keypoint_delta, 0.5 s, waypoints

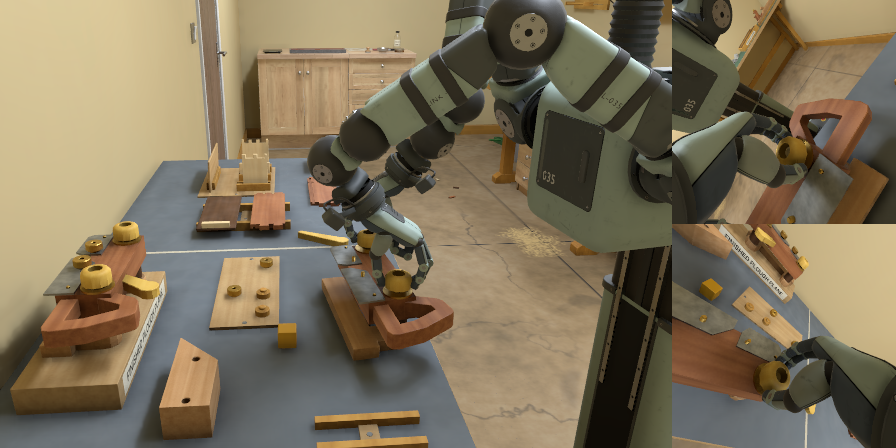R 56 387 914, 0 100 0, -98 0 20, 34, tips 10 15 104, 20 62 105, 5 62 105, -9 36 47. L 92 390 757, 0 100 1, -100 0 2, 34, tips 14 -16 104, 20 -63 105, 5 -63 105, -9 -36 46. Base. Camera 1357, 0 37 93, 100 0 0

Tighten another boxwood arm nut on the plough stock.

R500500499510500493491499506t501494500i500507500m500508500r500499502 L500500502488501502511501492t500507500i500493500m500493500r500501502 B500500500
